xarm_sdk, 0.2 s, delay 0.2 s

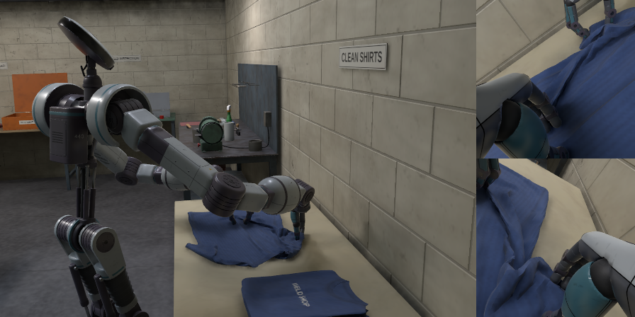R 575 -596 23, -1 0 -100, 90 43 -1, 46, tips 21 23 153, 30 89 155, 6 90 154. L 564 -286 22, 0 0 -100, -71 70 0, 33, tips 22 -32 153, 29 -84 155, 6 -86 154. Base. Camera -1045 -1544 774, 77 60 -22, 61 -79 -3
right.set_servo_cartesian([575.3, -595.7, 23.2, -179.3, -0.5, 115.2])
right.set_gripper_position(326)
right.move_thumb(21.0, 23.3, 153.3)
right.move_index(29.7, 89.0, 154.7)
right.move_middle(6.2, 89.6, 154.2)
left.set_servo_cartesian([563.5, -286.2, 21.6, -179.8, 0.2, -134.6])
left.set_gripper_position(234)
left.move_thumb(21.7, -31.8, 152.8)
left.move_index(29.4, -84.3, 154.7)
left.move_middle(5.9, -85.5, 154.0)
base.move(0.0, 0.0, 0.0)

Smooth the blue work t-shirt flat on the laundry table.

right.set_servo_cartesian([575.6, -596.1, 20.2, -179.7, -0.5, 115.2])
right.set_gripper_position(0)
right.move_thumb(24.6, 61.2, 143.3)
right.move_index(29.7, 62.2, 147.9)
right.move_middle(6.2, 74.0, 150.7)
left.set_servo_cartesian([563.9, -286.4, 20.3, -180.0, 0.2, -134.6])
left.move_thumb(21.8, -32.1, 153.3)
left.move_index(29.4, -84.6, 154.8)
left.move_middle(5.9, -86.2, 154.3)
base.move(-0.2, 0.0, 0.0)
